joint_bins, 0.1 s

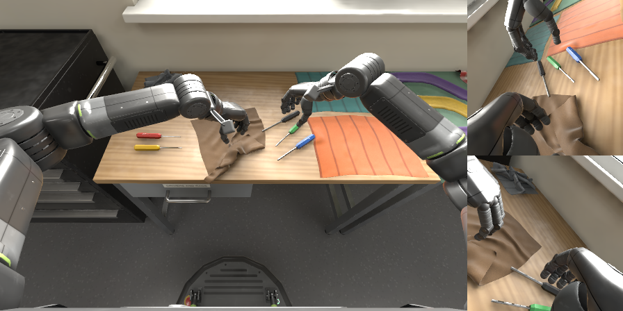R joints 60 44 -53 96 64 -66 14, 553 -181 882, -4 8 -100, 87 49 0, 49, tips 15 15 124, 21 79 125, 4 79 125, -13 79 122, -28 82 109. L joints 78 28 -87 96 63 -52 22, 509 -2 845, -1 -1 -100, -64 77 -1, 42, tips 15 -18 124, 21 -76 125, 4 -75 125, -12 -75 122, -27 -77 109. Torso joints 260. Base. Head 0 52. Camera 101 -1 1337, 56 0 -83, 0 -100 0

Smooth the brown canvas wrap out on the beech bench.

128 128 128 128 128 128 128 138 128 128 128 128 128 128 128 128 128 128 128 128 128 128 128 127 133 131 130 127 127 135 102 128 132 128 128 128 128 128 128 128 128 128 128 128 128 128 128 128 128 128 128 128
